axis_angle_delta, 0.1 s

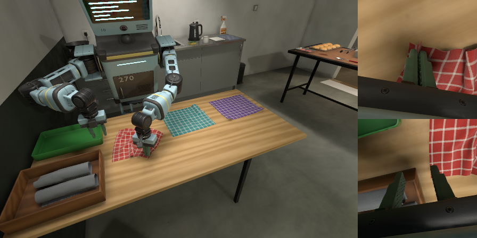R 484 -247 134, -5 0 -100, 0 100 0, 42. L 588 -44 14, 4 -3 -100, -58 -82 0, 2. Base. Camera 1232 -75 681, -77 26 -59, 34 94 -4

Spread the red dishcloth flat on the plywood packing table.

right position: 0.6 0.1 -0.6
left position: -0.2 0.3 0.9; rotation: 0.04 0.99 0.11 0.4; gripper: 0.1
base: 0.0 0.0 0.0
